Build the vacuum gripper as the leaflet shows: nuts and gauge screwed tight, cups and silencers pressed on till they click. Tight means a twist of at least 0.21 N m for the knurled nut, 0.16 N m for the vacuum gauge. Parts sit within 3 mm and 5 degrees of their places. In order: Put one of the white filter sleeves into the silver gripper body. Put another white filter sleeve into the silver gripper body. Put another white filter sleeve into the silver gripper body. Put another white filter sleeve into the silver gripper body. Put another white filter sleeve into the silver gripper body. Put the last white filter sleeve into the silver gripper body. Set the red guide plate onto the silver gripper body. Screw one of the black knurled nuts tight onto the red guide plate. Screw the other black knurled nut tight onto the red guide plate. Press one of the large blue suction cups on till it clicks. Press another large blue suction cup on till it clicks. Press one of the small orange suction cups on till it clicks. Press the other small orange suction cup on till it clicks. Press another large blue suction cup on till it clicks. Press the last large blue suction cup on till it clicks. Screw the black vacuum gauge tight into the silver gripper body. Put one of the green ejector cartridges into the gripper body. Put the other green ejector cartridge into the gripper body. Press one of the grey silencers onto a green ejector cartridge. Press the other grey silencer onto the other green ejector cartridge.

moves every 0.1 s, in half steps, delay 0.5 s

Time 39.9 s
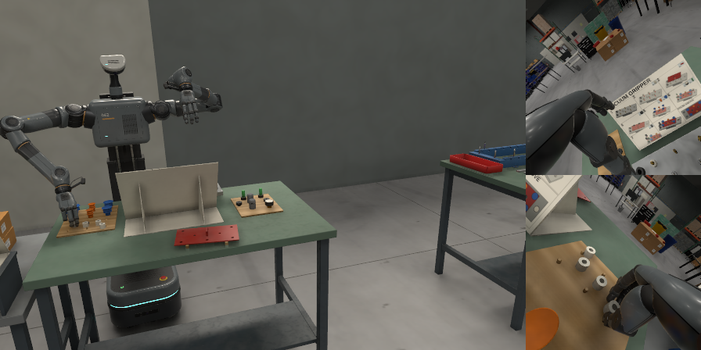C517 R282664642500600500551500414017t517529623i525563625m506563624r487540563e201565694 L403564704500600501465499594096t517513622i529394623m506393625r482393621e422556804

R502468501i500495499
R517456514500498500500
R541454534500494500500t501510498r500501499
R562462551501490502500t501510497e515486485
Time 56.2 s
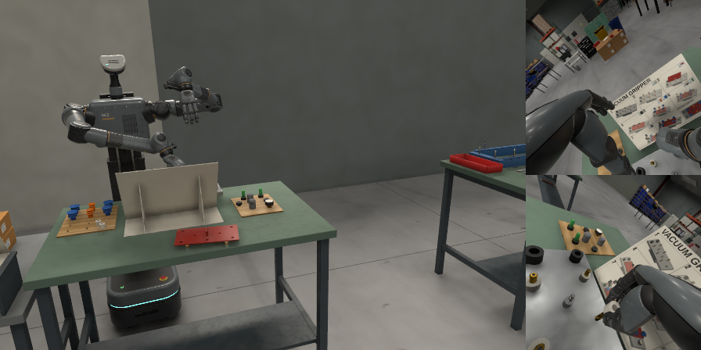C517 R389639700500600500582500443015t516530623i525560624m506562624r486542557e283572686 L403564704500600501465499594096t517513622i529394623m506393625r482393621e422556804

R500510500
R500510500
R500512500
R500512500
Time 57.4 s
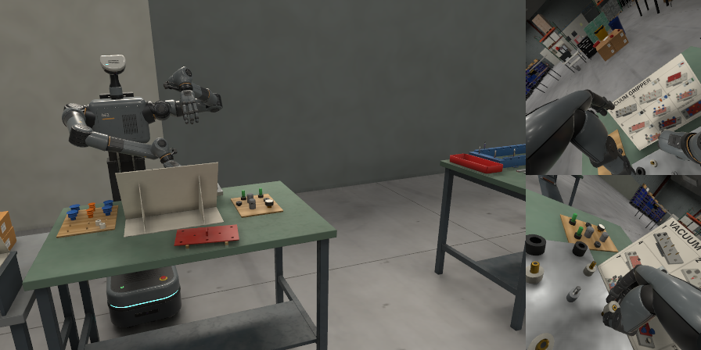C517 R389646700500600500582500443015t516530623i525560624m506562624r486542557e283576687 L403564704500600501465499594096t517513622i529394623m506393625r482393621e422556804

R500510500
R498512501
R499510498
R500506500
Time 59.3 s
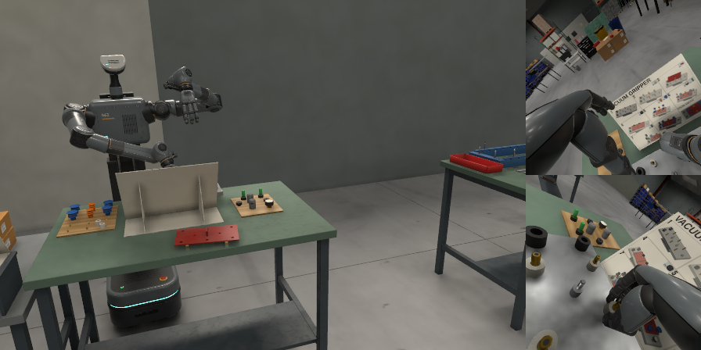C517 R389651700500600500582500443017t516528624i525561625m506563625r486542557e284578688 L403564704500600501465499594096t517513622i529394623m506393625r482393621e422556804

R495456497r500498506
R477444486500492500500i500502500m500502500r500499505
R454448472501486502500r500500504
R431466455500480500500e422462462
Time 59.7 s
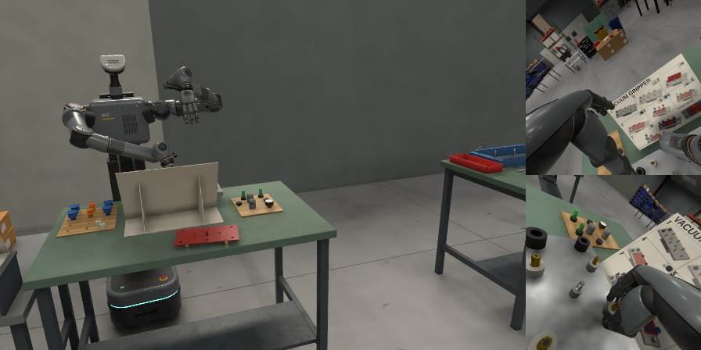C517 R389650700500600500582500443026t516524624i525567625m506568625r487542557e284577688 L403564704500600501465499594096t517513622i529394623m506393625r482393621e422556804

R415488443500474500500e402466464
R408498439500472500500e398466471
R408500439501472502500e401468481
R408500439501472502500e407464489
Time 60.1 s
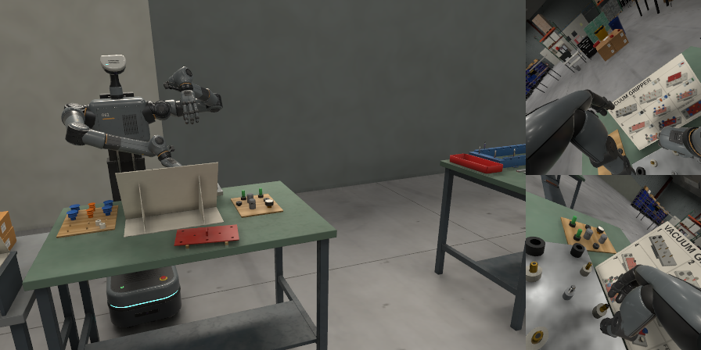C517 R386641698500600500584500446038t516519624i526574625m506574625r487540565e281573685 L403564704500600501465499594096t517513622i529394623m506393625r482393621e422556804

R410502441500472500500e413456496
R408502439500472500500e422448504
R410502441501472502500e436444508
R409502439501472502500e449436512
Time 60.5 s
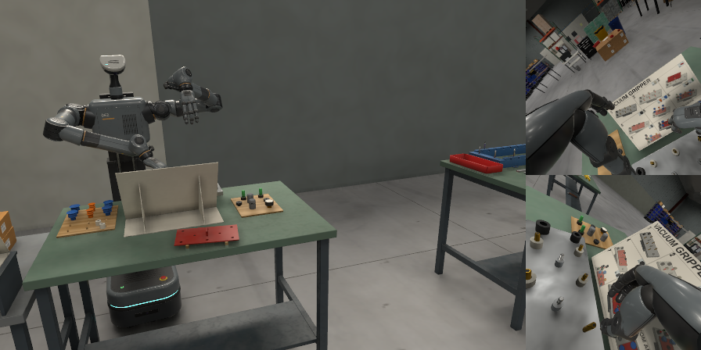C517 R365638684500600500594500465039t516519624i526574625m506574625r487540566e256564676 L403564704500600501465499594096t517513622i529394623m506393625r482393621e422556804

R409502439501472502500e463436515
R411500438499474502500e459460516
R412500440499474502500e451504512
R413510444501474502500e445534512
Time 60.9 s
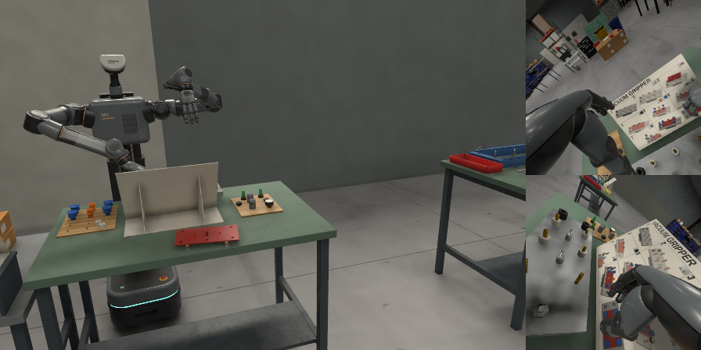C517 R348638672500600500599500483039t516519624i526574625m506574625r487540566e242557676 L403564704500600501465499594096t517513622i529394623m506393625r482393621e422556804

R416522445502474501500e453544511
R429544456501478502500e474546505
R448560465501484502500
R466564476501488502500
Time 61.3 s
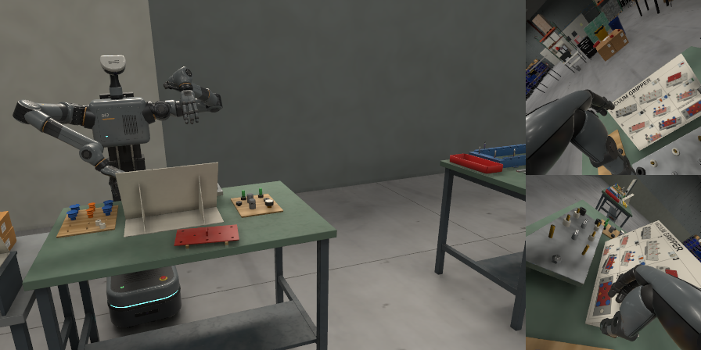C517 R326638657500600499600500506039t516519624i526574625m506574625r487540566e228547680 L403564704500600501465499594096t517513622i529394623m506393625r482393621e422556804

R474558481501492502500
R482546489500494500500
R488534493
R495520497
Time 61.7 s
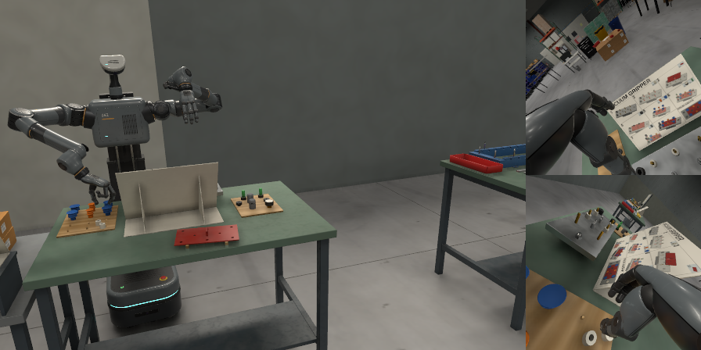C517 R312645649500600499598500521039t516519624i526574625m506574625r487540566e222554681 L403564704500600501465499594096t517513622i529394623m506393625r482393621e422556804

hold
hold
hold
R498514501
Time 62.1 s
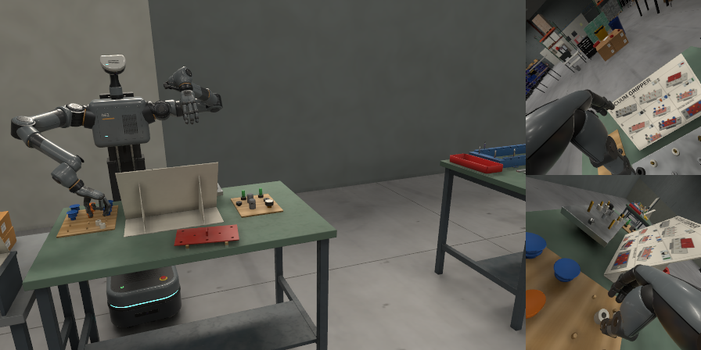C517 R307657645500600500596500527039t516519624i526574625m506574625r487540566e223565681 L403564704500600501465499594096t517513622i529394623m506393625r482393621e422556804

R498526499
R499528498e512512497
R502524499
hold
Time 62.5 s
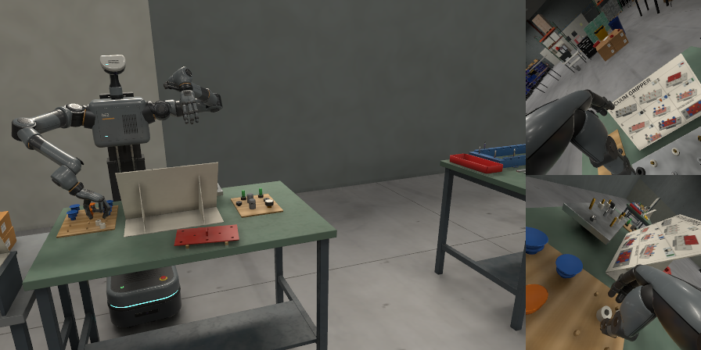C517 R307658645500600500596500527039t516519624i526574625m506574625r487540566e223565681 L403564704500600501465499594096t517513622i529394623m506393625r482393621e422556804

R500504500
hold
hold
Rt501504500i500497500m500497500
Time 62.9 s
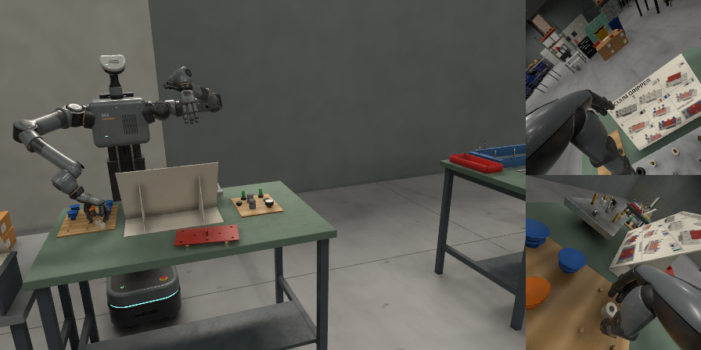C517 R307663645500600500596500526039t516519624i526574625m506574625r487540566e224567681 L403564704500600501465499594096t517513622i529394623m506393625r482393621e422556804

Rt501509500i499491500m500491500
Rt501513500i499488500m500488500
Rt500512500i499489500m500488500
Rt500504499i500498499m500498499
Rt500507498i500497499m500497498r500500498
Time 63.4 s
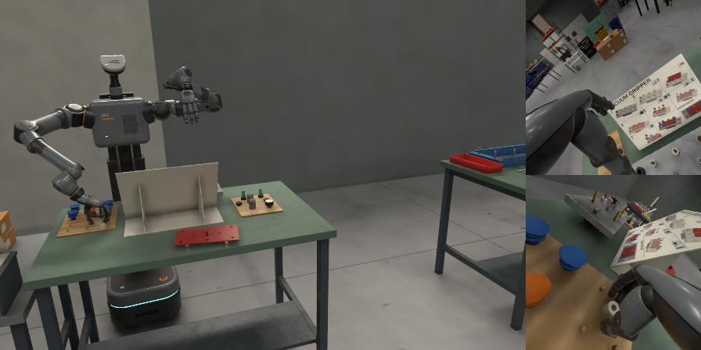C517 R307664645500600500596500526039t516519624i526574625m506574625r487540566e225568680 L403564704500600501465499594096t517513622i529394623m506393625r482393621e422556804

Rt501511496i500496498m500496497r500500497
hold
Ri500495498m500494498r500500497
Ri500495499r500500497
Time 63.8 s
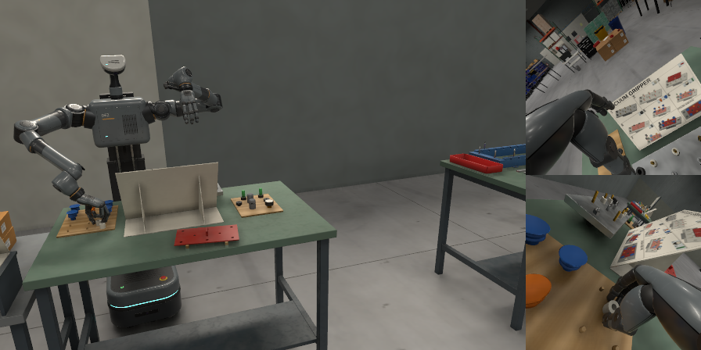C517 R307664645500600500596500526018t517530624i525563625m506564625r487540566e225568680 L403564704500600501465499594096t517513622i529394623m506393625r482393621e422556804

Rt501509498
Rr500500497
hold
R501496502
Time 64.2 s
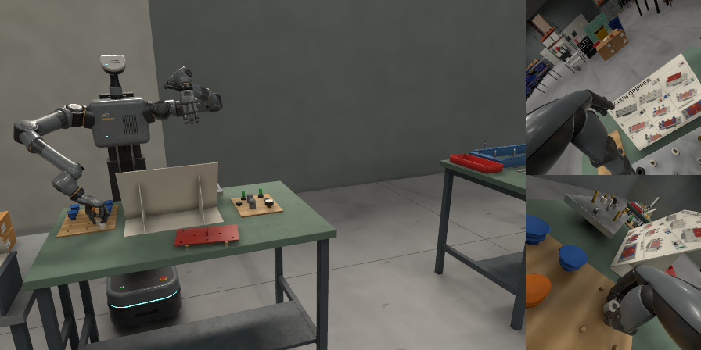C517 R307664645500600500596500526015t517532623i525563624m506564624r487540564e225568680 L403564704500600501465499594096t517513622i529394623m506393625r482393621e422556804

R501478502r500501498
R503458503
R514442519500506500500
R526436538500512500500r500501498e488442501
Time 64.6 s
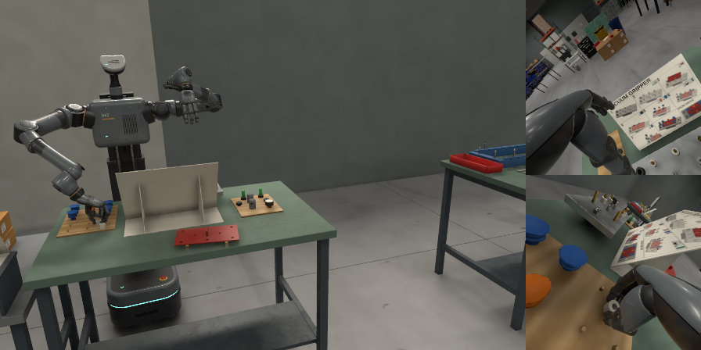C517 R307664645500600500596500526015t517531623i525562624m506564624r487540560e225568680 L403564704500600501465499594096t517513622i529394623m506393625r482393621e422556804

R539442555500518500500
R549454567500520500500
R551470569502520499500
R547482563502520499500
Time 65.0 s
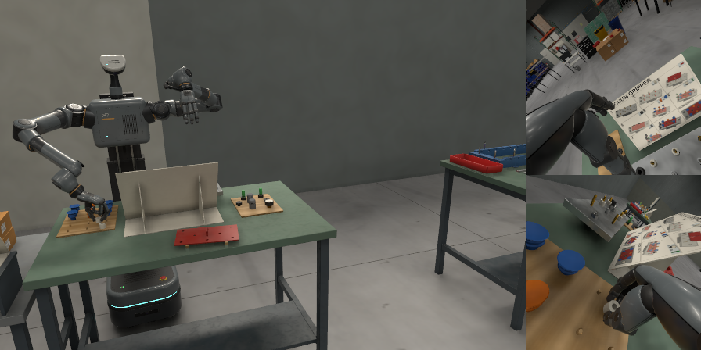C517 R308658645500600500597500526015t517531623i525562624m506564624r487541558e222563681 L403564704500600501465499594096t517513622i529394623m506393625r482393621e422556804

R542490561502520499500
R542490565502518499500e503516497
R544488566502518499500e487558498
R546486566499524498500e489568497
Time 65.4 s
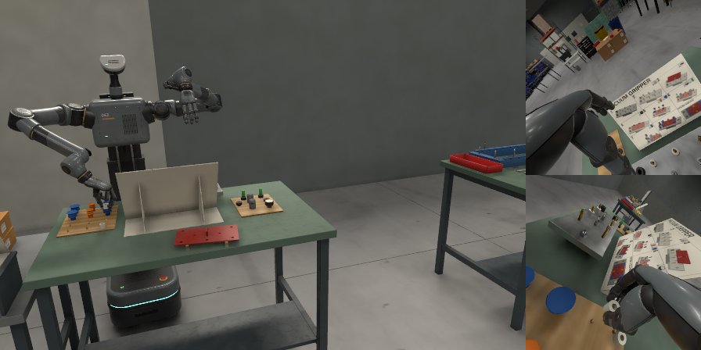C517 R315648656500600499599501515015t517531623i525562624m506564624r487542556e222553681 L403564704500600501465499594096t517513622i529394623m506393625r482393621e422556804

R552486572499526498500
R558484579499526498500
R561484580499526498500
R561484580500526500500
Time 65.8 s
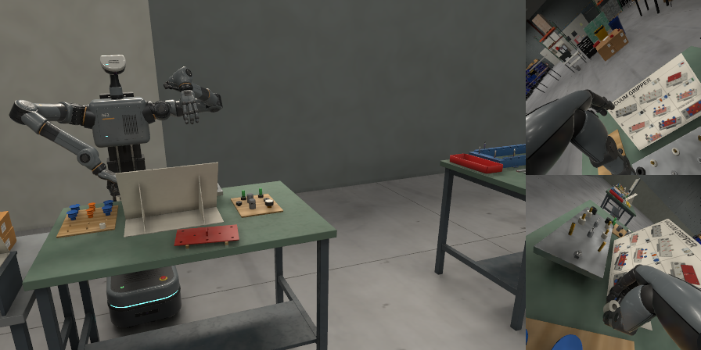C517 R326644672499600500600501499015t517531623i525562624m506564624r487542556e225551680 L403564704500600501465499594096t517513622i529394623m506393625r482393621e422556804

R559484581502526499500e572540490
R555484576501524498500e577534494
R549488569500522500500e581532500
R542492561500518500500e574528504
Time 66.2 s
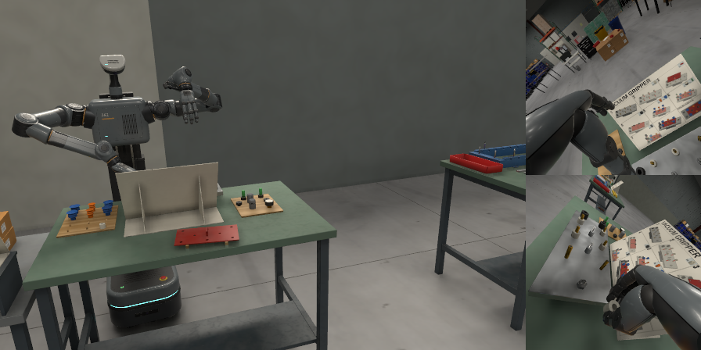C517 R338641688499600500598501480015t517531623i525562624m506564624r487542556e230565678 L403564704500600501465499594096t517513622i529394623m506393625r482393621e422556804

R538496552500516500500e566522506
R528504540500512500500
R518512526500508500500
R508512514
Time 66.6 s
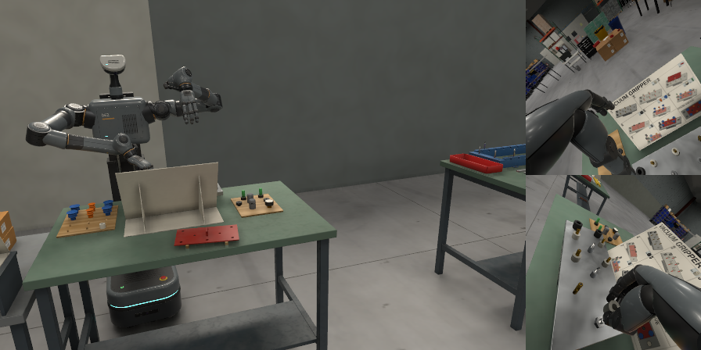C517 R350637705500600501592500462015t517531623i525562624m506564624r487542556e247573677 L403564704500600501465499594096t517513622i529394623m506393625r482393621e422556804

hold
hold
R500500500
hold
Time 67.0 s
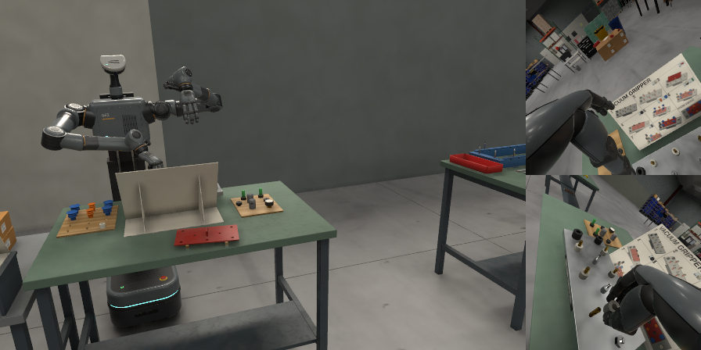C517 R357637715500600501588501452015t517531623i525562624m506564624r487542556e258578679 L403564704500600501465499594096t517513622i529394623m506393625r482393621e422556804

R501502502
R499506502
R496508501
R498510501
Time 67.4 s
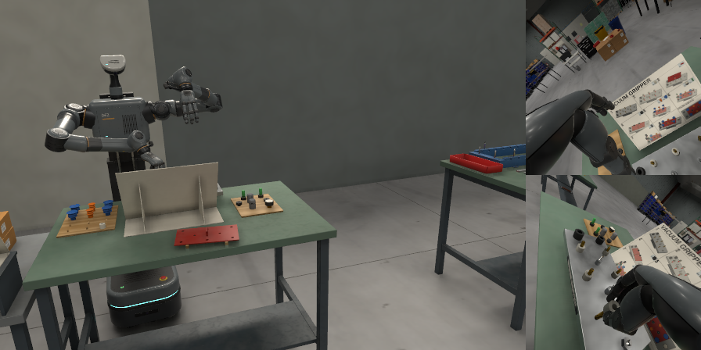C517 R358638716500600501587501451015t517531623i525562624m506564624r487542556e259578679 L403564704500600501465499594096t517513622i529394623m506393625r482393621e422556804

R500512500
R500512500
R500510500
R500510500
R500512500
